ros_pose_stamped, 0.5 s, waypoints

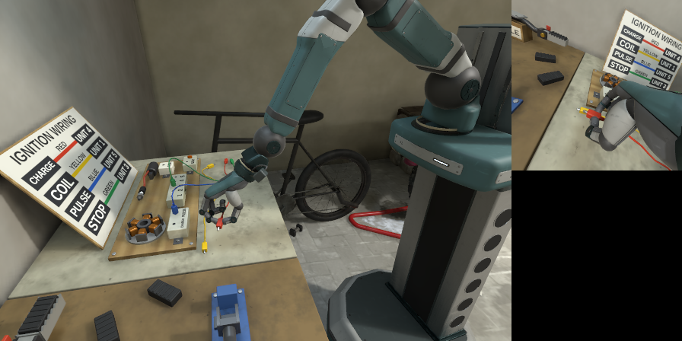R 666 -11 880, 14 26 -95, 91 -42 2, 2, tips 18 35 106, 18 58 108, 6 45 63. Base. Camera 727 556 1327, -24 -85 -47, -96 29 -5
pose: {position: {x: 0.6664, y: -0.0106, z: 0.8800}, orientation: {x: -0.833, y: -0.532, z: -0.133, w: 0.074}}
gripper: {position: 0.0019}
thumb: {thumb_x: 0.0185, thumb_y: 0.0347, thumb_z: 0.1061}
index: {index_x: 0.0183, index_y: 0.0583, index_z: 0.1079}
middle: {middle_x: 0.0063, middle_y: 0.0448, middle_z: 0.0627}
base: {forward: 0.0000, left: 0.0000, turn_left: 0.000}

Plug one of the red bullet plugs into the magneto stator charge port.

pose: {position: {x: 0.6761, y: -0.0187, z: 0.9378}, orientation: {x: -0.734, y: -0.679, z: -0.017, w: -0.004}}
gripper: {position: 0.0000}
thumb: {thumb_x: 0.0198, thumb_y: 0.0513, thumb_z: 0.0964}
index: {index_x: 0.0224, index_y: 0.0409, index_z: 0.0965}
middle: {middle_x: 0.0063, middle_y: 0.0448, middle_z: 0.0626}
base: {forward: -0.0001, left: 0.0000, turn_left: 0.000}
